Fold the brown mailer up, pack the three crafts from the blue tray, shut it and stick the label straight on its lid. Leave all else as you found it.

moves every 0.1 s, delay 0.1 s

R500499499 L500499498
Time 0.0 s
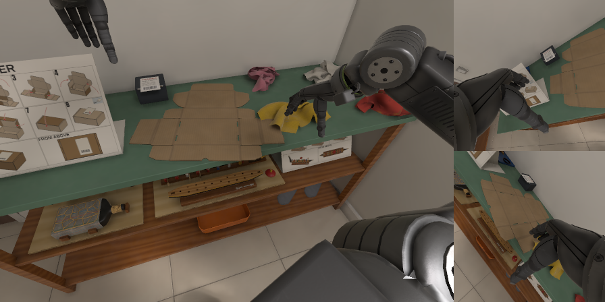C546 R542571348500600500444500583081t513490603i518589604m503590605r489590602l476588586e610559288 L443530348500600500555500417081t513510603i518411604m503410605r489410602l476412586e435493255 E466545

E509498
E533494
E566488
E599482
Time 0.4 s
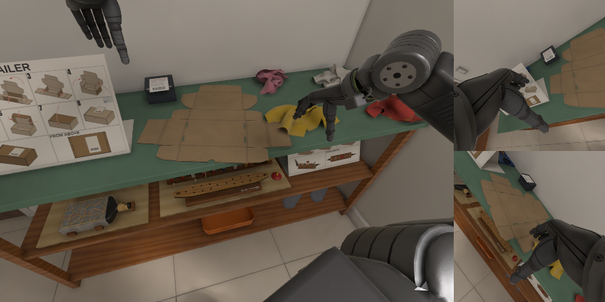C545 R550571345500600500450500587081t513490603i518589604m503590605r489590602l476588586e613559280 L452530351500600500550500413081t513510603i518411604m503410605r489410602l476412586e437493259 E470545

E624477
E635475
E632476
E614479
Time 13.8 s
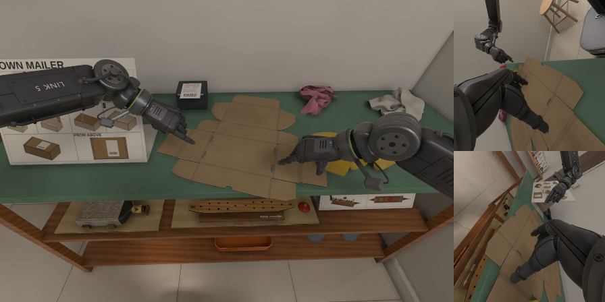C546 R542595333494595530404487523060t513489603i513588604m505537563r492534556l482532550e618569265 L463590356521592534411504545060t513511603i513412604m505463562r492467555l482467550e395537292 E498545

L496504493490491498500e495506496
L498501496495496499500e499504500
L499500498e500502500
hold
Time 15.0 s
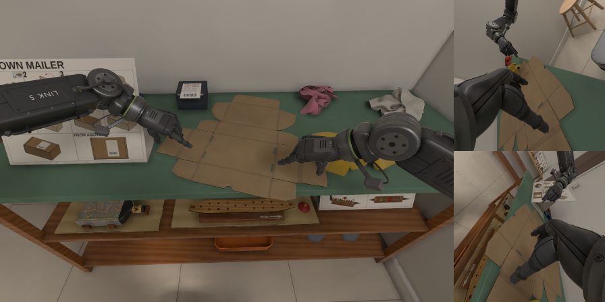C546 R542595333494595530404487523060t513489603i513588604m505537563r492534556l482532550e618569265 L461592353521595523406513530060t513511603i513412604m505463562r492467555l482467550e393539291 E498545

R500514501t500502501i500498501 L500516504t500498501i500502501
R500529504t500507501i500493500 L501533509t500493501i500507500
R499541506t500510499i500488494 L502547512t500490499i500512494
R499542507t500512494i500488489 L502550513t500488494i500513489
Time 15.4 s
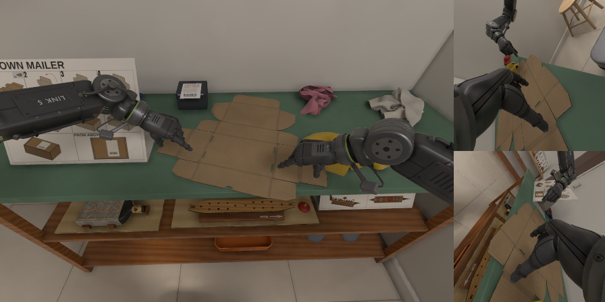C546 R542600334494595530404487523054t513492604i513582605m505537563r492534556l482532550e618570265 L461598355521595522406514530054t513507604i513418605m505463562r492467555l482467550e394541292 E498545

R499531504i500490487 L502537509i500510487
R500517501i500497494 Li500503494
Ri500497496 L500507501i500502496
Rt499496491 Lt499504491
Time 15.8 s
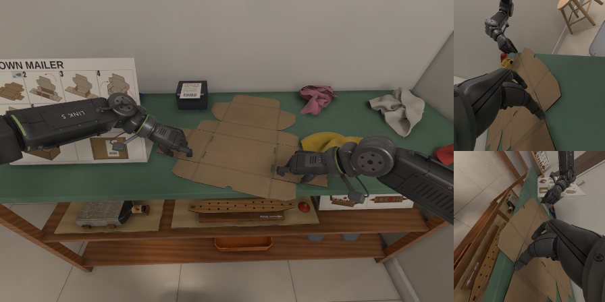C546 R541609335494595530404487523033t513508607i513570593m505537563r492534556l482532550e616574264 L462609357521595522406514530032t513492607i513430593m505463562r492467555l482467550e398548295 E498545

Rt499500488 Lt499500488
hold
Rt500503494 Lt500497494
R500501500t500502501i500498500 L500501499t500498501i500503500
R499509500t500501499i500501500 L502509498t500500499i500500501
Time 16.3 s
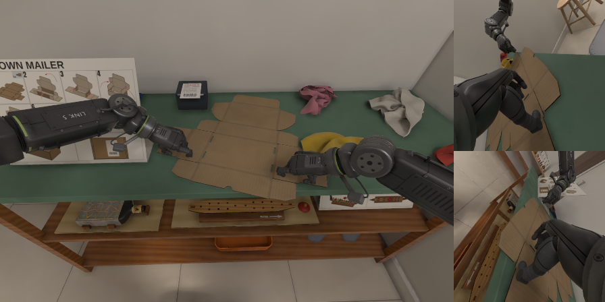C546 R541610335494595530404487523032t513508593i513568591m505537563r492534556l482532550e616574264 L462610358521595522406513530032t513492593i513431591m505463562r492467555l482467550e398549295 E498545

R498519501t500501498i500501500 L505518498t500499498i500499500
R497523501 L505522498
R498521500 L505521499t500499499
R498516500 L503517499
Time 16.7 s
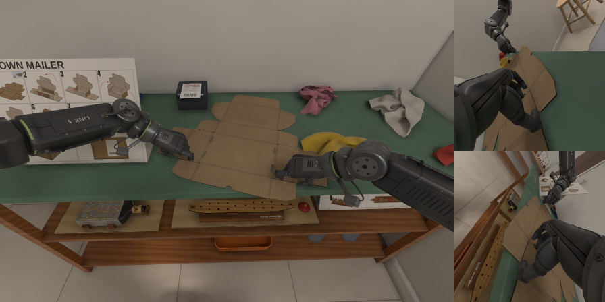C546 R541614336494595530404487523031t513509591i513569591m505537563r492534556l482532550e616576264 L463614358521595522406513530031t513491591i513431591m505463562r492467555l482467550e399551296 E498545

R499512499 L502512498
R499508499 L501507499
hold
R499504500t501499500
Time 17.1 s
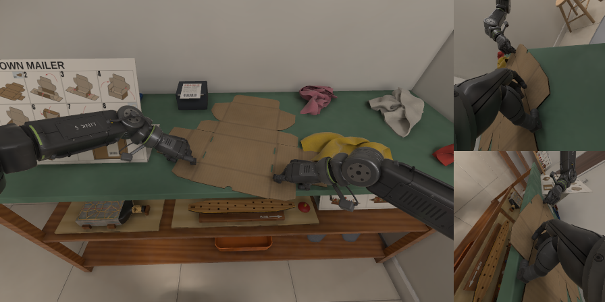C546 R541618336494595530404487523030t512510591i513569591m505537563r492534556l482532550e615578265 L463618358521595523406513530030t512490591i513431591m505463562r492467555l482467550e400553297 E498545

Lt501500500
hold
hold
R497502501500500499500 L503503499500499501500
R496502502499500497500t502499500 L505502498500499502500
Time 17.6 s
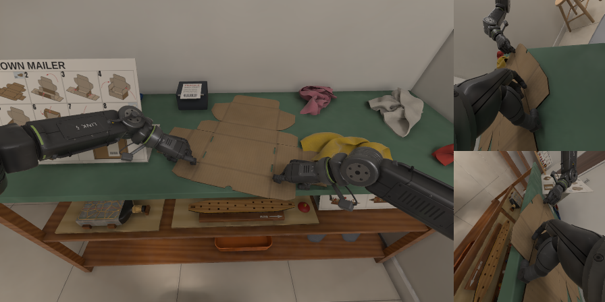C546 R541618337495595530403487523030t512510590i513569591m505537563r492534556l482532550e615578265 L463618358520595523405512530030t512490591i513431591m505463562r492467555l482467550e400553298 E498545

R494501502 L507502498500499502500t502501500
R494501502t503499500 L507502497
R494500501501500502500 L506501497500500499500
R495499500501499504500 L504500497499501496500
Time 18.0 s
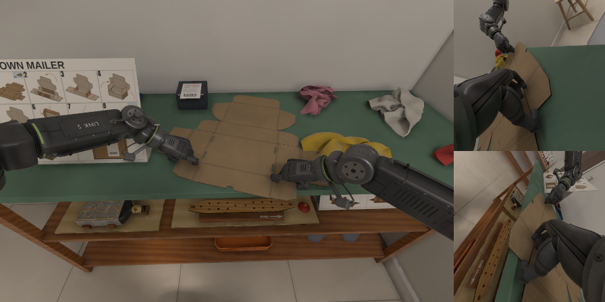C546 R539618337497596529403490523031t513509591i513569591m505537563r492534556l482532550e614579267 L465618358517596524405510529031t512491591i513431591m505463562r492467555l482467550e400552298 E498545

R496496499502498508500t501500500 L503496497498502493500
R497492499503498510500t501501500 L502492497497503490500t502498499
R498489499503498509500t501503500 L502489497498503491500
R497486498 L503485497498502493500t500496499
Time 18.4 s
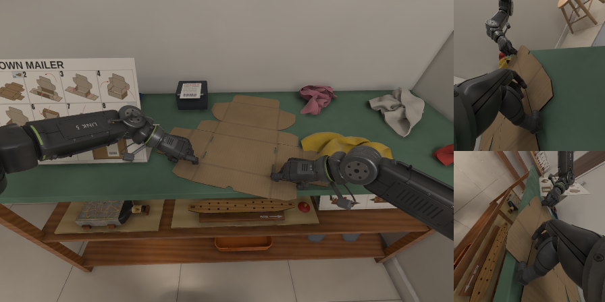C546 R539617337490595531404483521034t515506592i513569591m505537563r492534556l482532550e614579265 L465617357524595521406517531033t514493591i513431591m505463562r492467555l482467550e400553297 E498545

R496483499501499504500t499505498 L505484497
R493481500t498506498 L507482497t499495498
R489480502t498507497 L510481496t498494498
R486480503 L514480495500501499500
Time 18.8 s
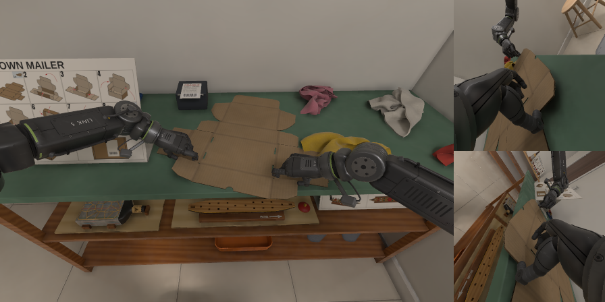C546 R538612337486594532404479520034t515506592i513569591m505537563r492534556l482532550e615577264 L466612357528594520407521531034t515493592i513431591m505463562r492467555l482467550e399553296 E498545

R483481503501499503500t498508497 L516481494499502496500t498493497
R482484504502498507500t498508497 L518485494498503493500t498493497
R481487505503497511500t499508498 L519488494497503490500
R479490506503496514500 L521491494496504487500t500495498
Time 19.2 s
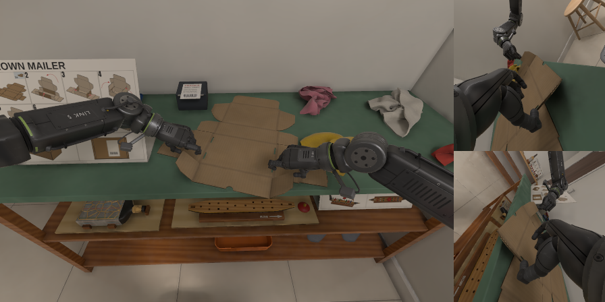C546 R534605338483593533405476519030t512510590i513569591m505537563r492534556l482532550e614577268 L470604356531593520408524532030t512489590i513431591m505463562r492467555l482467550e399550297 E498545

R475494507504496515500e492513505 L525495494495504485500
R471497509503498516500t502500500e489516507 L529497493494502484500t502501500
R467502511498504514500t503497501 L533502493491497488500t503504501
R466506514493510512500t503494502 L536507494488491493500t503506502
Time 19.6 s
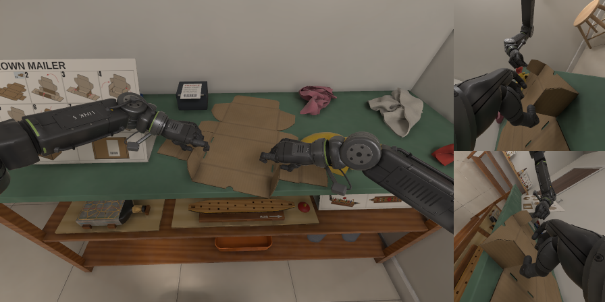C546 R526601340468588535409461515021t511519588i513569591m505537563r492534556l482532550e612580270 L478600354545588514414538533022t511482588i513431591m505463562r492467555l482467550e400553298 E498545

R467512515488517510500t503490502 L537513496484483497500t504509502
R469512515486522510500t502493501 L535513497483478498500t502507501
R475514511488525512500t501495501 L528515497483474496500
R480517509491526513500 L522517498485473494500t500504500
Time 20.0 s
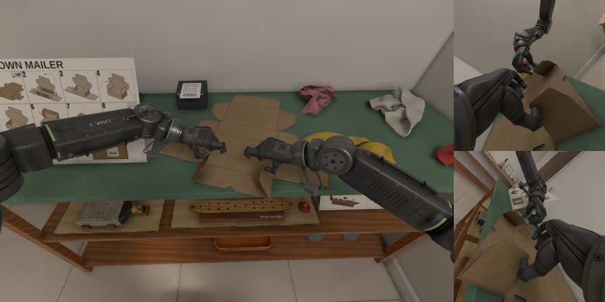C546 R516604344465589530418455536030t514510591i513569591m505537563r492534556l482532550e606585274 L489604352546588507411545511031t514490591i513431591m505463562r492467555l482467550e403555298 E498545

R486518508495523511500t500498500 L515519500490476494500
R490518506498519507500 L511518500495481496500
R494514504499513503500 L507515500498488498500t500500499
R496510501500509501500 L504510499500492499500
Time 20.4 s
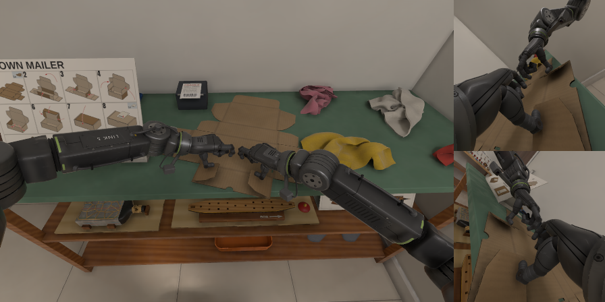C546 R511610347462587533434450557032t514508591i513569591m505537563r492534556l482532550e600595272 L494610352549587509415550484033t514493591i513431591m505463562r492467555l482467550e403559298 E498545

R498506500t499501499 L502506499t500499499
R500502499501502499500 L500501499500499500500t499499499
R502492498500496498500 L497492499501504502500
R506482496500490496500t500501499 L494482499502510504500
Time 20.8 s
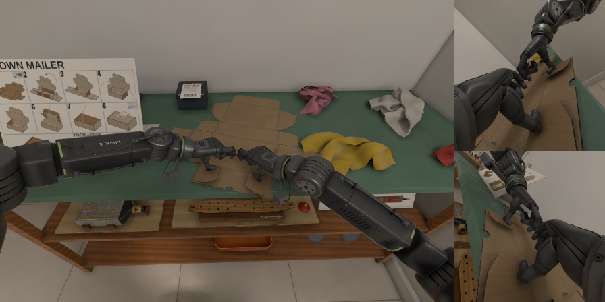C546 R511612348464587535438450560031t513509591i513569591m505537563r492534556l482532550e597599271 L495612352549587511416550480031t513491591i513431591m505463562r492467555l482467550e402560298 E498545

R512474492503484492500 L487475499507516506500t500500499
R518471488507480487500 L479472499513520508500
R526473485510478482500 L470474500517522511500
R531477486508479479500t500499500 L466477503518521514500t500501500
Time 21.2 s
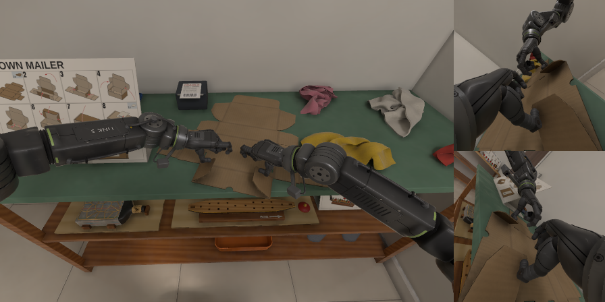C546 R515605345467589532424455547030t513510591i513569591m505537563r492534556l482532550e603590274 L490605352545589511411545498030t513490591i513431591m505463562r492467555l482467550e402555298 E498545

R534476496499486482500 L469476514508514515500t500501500
R534475511490495488500 L477475527498504516500e522467512
R531485531487504491500 L489485543494495515500
R527500546490510492500 L500500553496490513500
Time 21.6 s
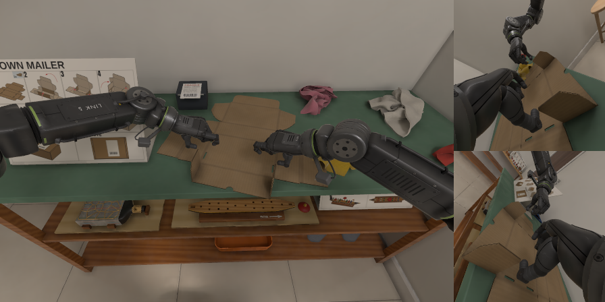C546 R526598345480594528412470536031t513510591i513569591m505537563r492534556l482532550e609578276 L481598358532594513406530514031t513491591i513431591m505463562r492467555l482467550e403546299 E498545

R520519549495511492500 L507519554500489510500
R515532545499510492500 L510533546502490507500
R509541531 L508541532503493505500
R505543518 L505542518
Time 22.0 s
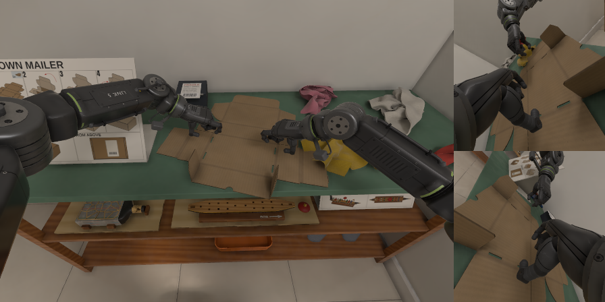C546 R533604360490597522414480547031t513510591i513569591m505537563r492534556l482532550e604578282 L482604373520597514402520504031t513491591i513431591m505463562r492467555l482467550e417546306 E498545

R502532507 L503532508
R501519502501501499500
hold
hold
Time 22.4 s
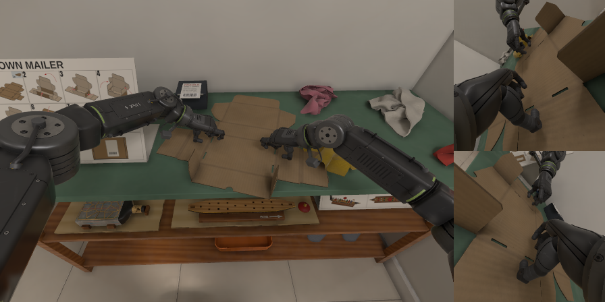C546 R534613363492597523414482548031t513510591i513569591m505537563r492534556l482532550e601581283 L483613377518597516402518502031t513491591i513431591m505463562r492467555l482467550e424554308 E498545

hold
L499500498
hold
hold
hold
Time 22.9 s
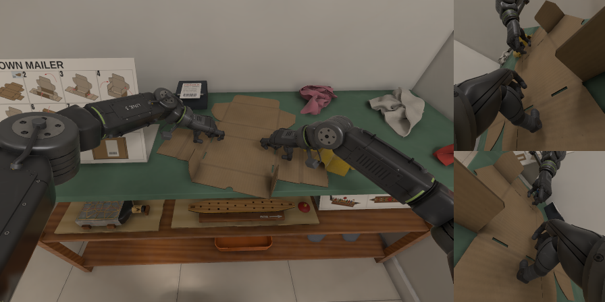C546 R534614363493597523415482549031t513510591i513569591m505537563r492534556l482532550e601582283 L483614377518597516402518502031t513491591i513431591m505463562r492467555l482467550e424554308 E498545

R500503498 L500504498
R501507498 L501508497500499500500
R501510498 L501510496
R501509499 L501509497
R500506499 L500506498
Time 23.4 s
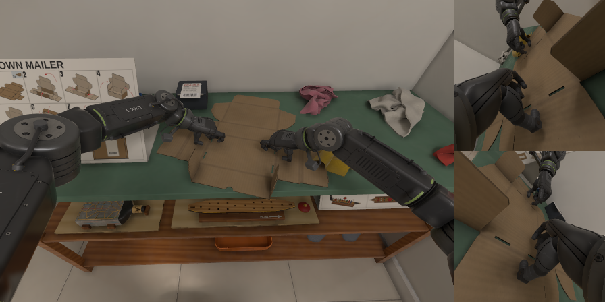C546 R534616363493597523415482549031t513510591i513569591m505537563r492534556l482532550e601582282 L484616377518597516402518501031t513491591i513431591m505463562r492467555l482467550e424555308 E498545

R500504498 L500504498
R499503495500499500500 L500503495t500499500
R499502491 L500503491
R499502487 L499502485500500499500t501500500
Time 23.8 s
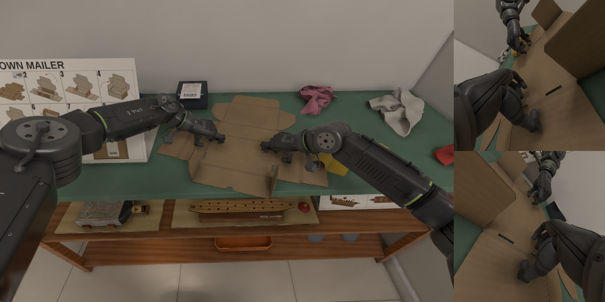C546 R534617363493597524414482548030t512510591i513569591m505537563r492534556l482532550e601583282 L484617377518597517402518501031t512490591i513431591m505463562r492467555l482467550e424556308 E498545

R499502483500499500500 L499502480500499499500
R499502479500498500500t503498500 L498502475500498499500t504501500
R499501477500498500500 L497502472500497499500
R498501476500496500500t504498500 L496502469500496499500t505502500
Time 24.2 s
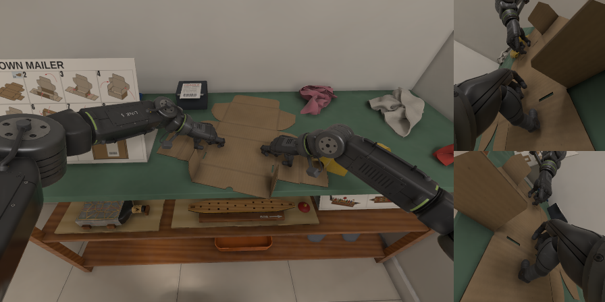C546 R534617358493597524414482547029t511511590i513569591m505537563r492534556l482532550e603583280 L483617372518597517402518500029t510489590i513431591m505463562r492467555l482467550e418553306 E498545

R498502476500495500500 L495502466500495500500
R497502478500492501500t504498500 L494502462499493500500t505503500
R497502479500490501500 L494502460499490499500
R497502480500489501500t503497500 L494502459499489499500t504503500
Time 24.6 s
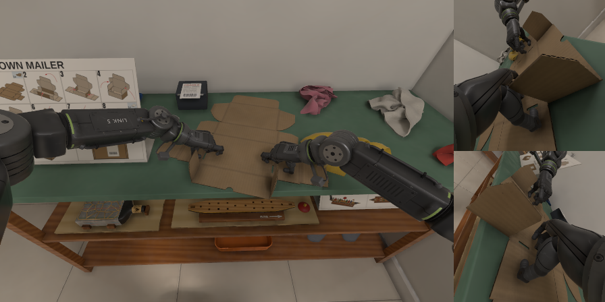C546 R534617352492597524411482543030t513511591i513569591m505537563r492534556l482532550e606582276 L482617362516597519402518495030t512489590i513431591m505463562r492467555l482467550e410548303 E498545

R497502481500489500500 L495502460499489499500
R497502482499489500500 L495502462499489499500t503502500
R497502484499490500500e503496498 L496500465499490499500
R494502488499491501500t503498500 L493500472500491499500t501501500
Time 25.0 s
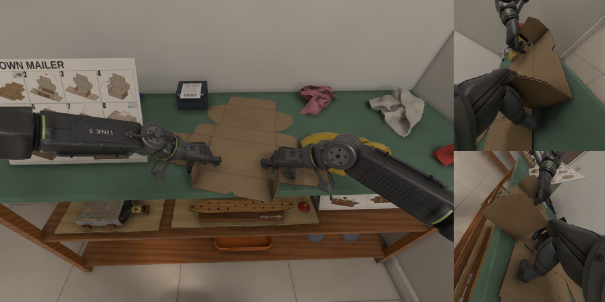C546 R533617346489597522407482532030t513510591i513569591m505537563r492534556l482532550e608581274 L481617350515597520403518483032t515491591i513431591m505463562r492467555l482467550e404539299 E498545

R491502493500493501500 L490500478500493500500t500501500
R487503496500494501500t501498500 L487500484500494500500
R486503498t499499500 L486501488t499500500
R488503500500497500500t498500500 L489501492t499499500
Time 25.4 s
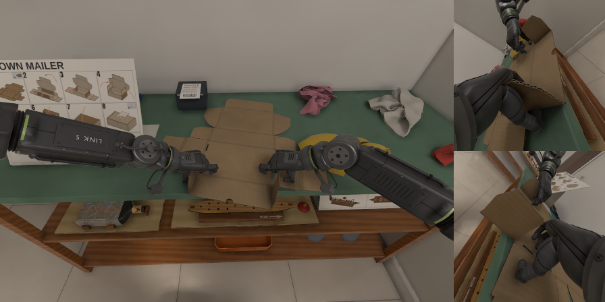C546 R530617343487597521405482524032t516508591i513569591m505537563r492534556l482532550e608581275 L478617343513597521405518475033t515492591i513431591m505461562r491466555l482467550e402533297 E498545

Rt499500500 Lt499499500m500503500
R497500500 L497497499500499500500t499499500
R499495500501499501500t499500500 L498493500m500504499
R502483502502496500500 L496481502502503501500
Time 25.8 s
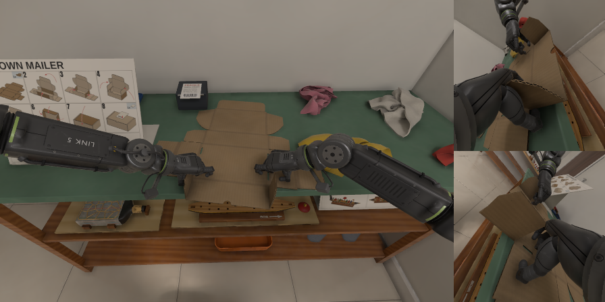C546 R528617343487597520404482522031t514509591i513569591m505537563r492534556l482532550e606582277 L476618341513597521405518473032t514491591i513431591m505462563r492466556l482467550e400532295 E498545

R506472506504492499500t499500500 L491471507504507502500
R517469520507488498500 L481469519507512503500t499499499
R528476535509484497500t500501500 L469475534509516504500r500499500
R534487546509483496500 L461487545509517504500
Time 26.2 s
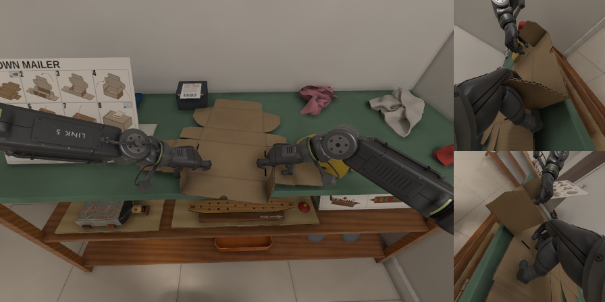C546 R530611345486596523403483514031t513509591i513569591m505537563r492534556l482532550e606579278 L473611343513596524404518480031t513490591i513431591m505464563r492467555l482467550e398530292 E498545

R534498549509484496500 L459499549508516504500
R526512540506488497500 L468513539506511503500t500501500m500499500
R516522528504493498500 L480523527504507502500m500498500
R508520515 L490521514r500501500
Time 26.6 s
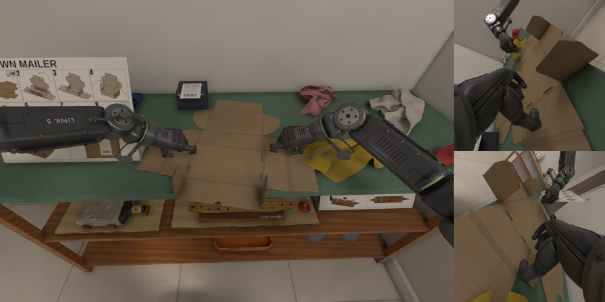C546 R541609360485595529401486495030t513510591i513569591m505537563r492534556l482532550e602579284 L462609357513595530401514499029t512489591i513431591m505465562r492466556l482467550e394540291 E498545

hold
R501505502
hold
L500500499
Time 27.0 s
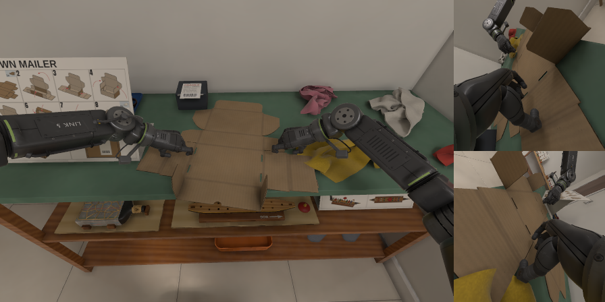C546 R542614364485594530401487492030t513510591i513569591m505537563r492534556l482532550e599580287 L460614361513594531401513502030t512490591i513431591m505464562r492467556l482467550e395546293 E498545

R500500499
hold
hold
R501500499
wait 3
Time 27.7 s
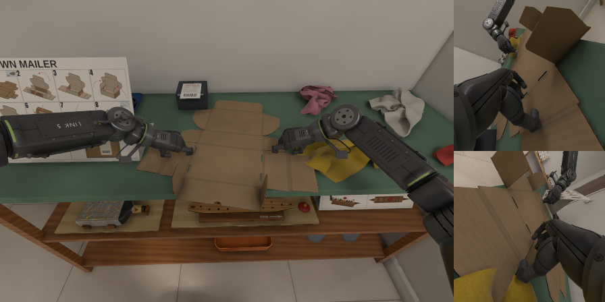C546 R543614364485594530401487493030t513510591i513569591m505537563r492534556l482532550e599580287 L460614361513594531401513501030t512490591i513431591m505464562r492467556l482467550e395546293 E498545

R500482499 L501485497t500498500i500503500
R501465499500501500500 L501470495t501495500i500505500
R508451498498506500500 L502456491499500501500
R517449497494513500500e513475500 L503452486498501501500
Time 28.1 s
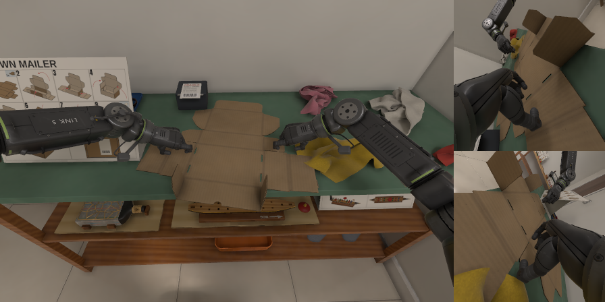C546 R543608364485594530401487493030t513510591i513569591m505537563r492534556l482532550e599579287 L460609361513594531401513501026t513487591i513434591m505464562r492467556l482467550e394543292 E498545

R532459497489523499500 L507457473495504504500t501490498i502510497m500500498r500500498l500500498
R544472497485532499500 L509468459492508507500t500499500i500501500m500500501r500499500l500501500
R553484497482538499500 L511480448489510510500t500495498i501507498m500500499r500499499l500500499
R556490497482541499500 L512493444488511511500t500504501i499496502m500500501r500500501l500500501e501480494
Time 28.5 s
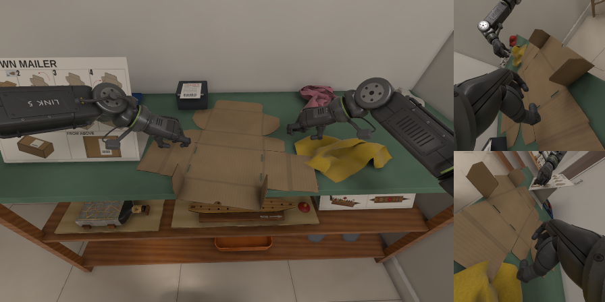C546 R553596363493597521403489520030t513510591i513569591m505537563r492534556l482532550e605571285 L462596352510596526401509506017t514481590i514440590m505464562r492466555l482467549e393533289 E498545

R554492497482540499500 L509508454489510509500
R549494497484536499500 L506521468492507506500t500504501
R534496498489525499500 L502529483
R519497498494514499500 L501531492i500499500
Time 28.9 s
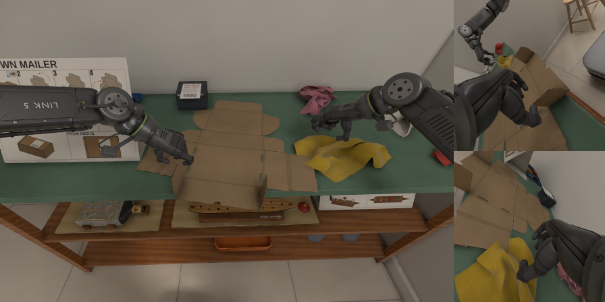C546 R570594362499600503420497560030t513510591i513569591m505537563r492534556l482532550e610566280 L464599338503599515401501515022t513484591i513437592m505464562r492466555l482467550e393528288 E498545

L500523496
hold
R500499499
hold
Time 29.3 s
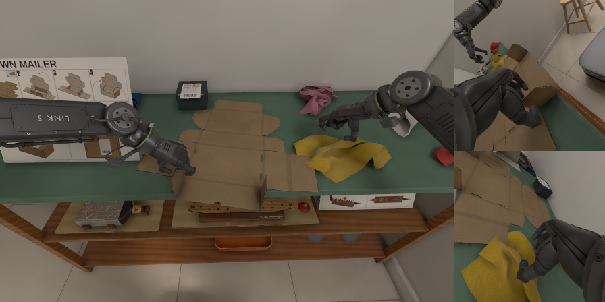C546 R574594362500600500425500566030t513510591i513569591m505537563r492534556l482532550e612565278 L465606337502599514401500515022t513485591i513436592m505464562r492466555l482467550e394532289 E498545

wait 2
Rt500499501i500501502
Rt501496506i500505508m500500509r500499504l500500501
Rt502490511i502512512m499511528r500500519l501499512
Rt500484511i503515511m498537540r498519541l499508532
